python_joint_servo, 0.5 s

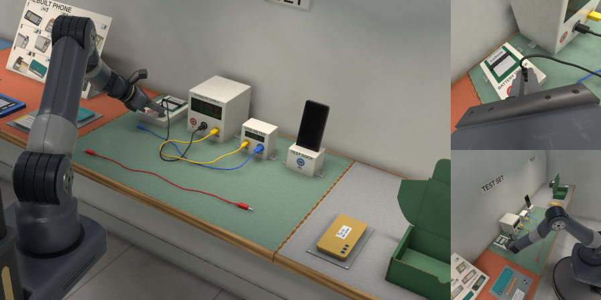R joints -19 55 72 -74 46 -70, 704 58 56, 63 -51 -58, -63 -78 0, 11. Torso joints 421. Base. Camera -783 -756 910, 80 31 -51, 39 -92 7
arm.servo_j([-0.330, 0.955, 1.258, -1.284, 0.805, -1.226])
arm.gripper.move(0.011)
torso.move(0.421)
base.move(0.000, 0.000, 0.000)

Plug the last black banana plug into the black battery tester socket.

arm.servo_j([-0.330, 0.986, 1.256, -1.303, 0.793, -1.193])
arm.gripper.move(0.000)
